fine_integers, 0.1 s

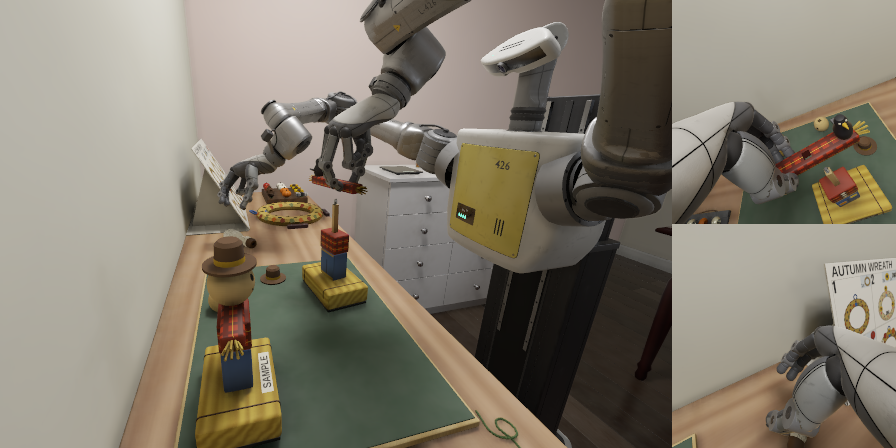R 656 -306 938, 39 33 -86, 64 -76 0, 50, tips 13 18 134, 26 84 136, 7 83 136, -11 43 71. L 474 35 1053, 2 -7 -100, -96 -26 0, 18, tips 16 -34 134, 25 -68 135, 7 -68 135, -11 -46 60. Base. Camera 665 553 1156, -31 -90 -31, -95 31 3
65636,-30609,93821,-26874,-9817,-7453,4955,1317,1785,13441,2554,8371,13559,698,8349,13561,-1097,4349,7142,47379,3536,105327,24600,-18753,962,1847,1578,-3357,13389,2514,-6818,13534,705,-6830,13485,-1100,-4641,5989,0,0,0

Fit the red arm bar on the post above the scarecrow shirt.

65653,-30612,93792,-26885,-9822,-7443,4997,1303,1797,13441,2553,8377,13560,696,8339,13557,-1048,4347,7151,47240,2738,104359,23447,-19983,981,385,1629,-4962,12888,2465,-6033,13307,595,-6140,13185,-1097,-4627,6020,20,10,-5
